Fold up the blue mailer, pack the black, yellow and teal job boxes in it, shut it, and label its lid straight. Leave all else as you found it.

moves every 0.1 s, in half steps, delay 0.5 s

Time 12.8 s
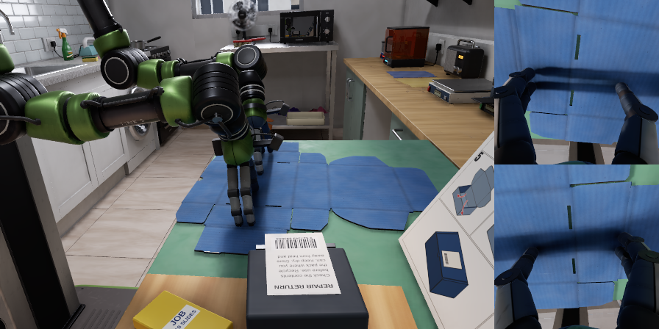C522 R495584402515599497487499401119t500431645i512568647m488567647e398531392 L503584459515599499486501401121t500569646i512432647m488431646e413530496

hold
R493502497 L492504499m500509503
R493486495 L492486501
R493466493t500504500i500496500m500502499 L495468505t500495500i500504500m500510501
R496458486t500512500i500488500m500501500 L498460512t500488500i500512500m500513500
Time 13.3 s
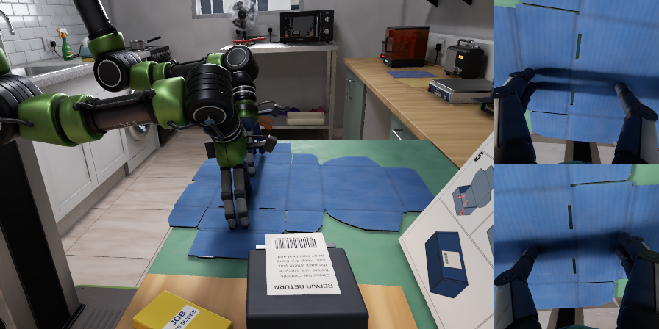C522 R493584401514599497489499401119t500431645i512568647m488567647e397531391 L500584458514599500488501401120t500569645i512432647m488431646e410531496

R495460483t500512500i500488500 L501460520498498498500t500488500i500512500m500509499
R495468479t500512500i500488500 L500468524t500488500i500511500m500509499
R494474477t500512500i500488500 L502472526t500488500i500512500m500511500
R494476477t500512499i500488500 L502476528t500488498i500512500m500511498
R494478475t500512494i500488495 L504476528t500488493i500512496m500512493
R494480475t500512489i500488490 L504480528t500487487i500512490m500512487
R496482472t500513486i500487485 L504480530t500488486i500513485m500512486
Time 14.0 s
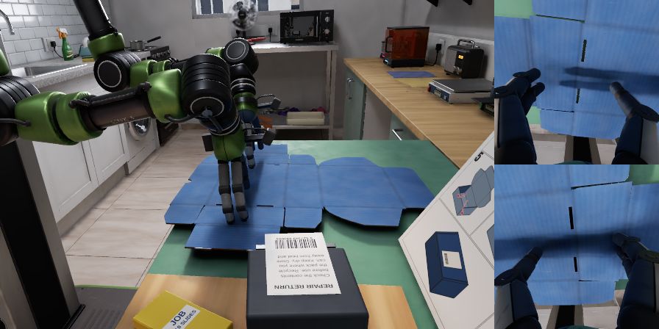C522 R492579399514599499489500401105t500441646i512558647m488569647e397531391 L499579459514599498488500401098t500558646i512442647m488444647e410531497

R496486470t500511489i500489488 L505484532t500489490i500511488m500510490
R496488470t500511494i500490493 L507488533t500489495i500510493m500510495
R496492470t500510498i500490498 L507492533t500490499i500510498m500509499
R497494468t500506500i500495500 L509496533498502500500t500495500i500506499m500505500
R497496468502500498500t500505500i500495500 L509498533t500497500i500505500m500504500
